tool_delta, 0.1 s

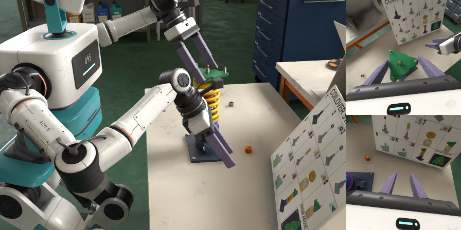R 138 548 805, 54 84 -1, -3 1 -100, 48. L 95 391 1026, 51 83 -23, -41 0 -91, 105. Base. Camera 670, -1 46 89, 100 2 0

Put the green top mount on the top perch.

R500500500 L499500502500500500489
